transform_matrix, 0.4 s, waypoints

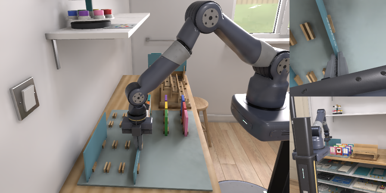R 601 115 61, 0 0 -100, -99 12 0, 4. Base. Camera 595 812 581, -3 -91 -40, -100 5 -2
matrix: -0.123 -0.992 0.001 0.601 -0.992 0.123 0.004 0.115 -0.005 0.000 -1.000 0.061; gripper: 0.004
base: 0.000 0.000 0.000

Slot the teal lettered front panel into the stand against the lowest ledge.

matrix: -0.123 -0.992 0.002 0.591 -0.992 0.123 0.005 0.106 -0.006 -0.002 -1.000 0.169; gripper: 0.000
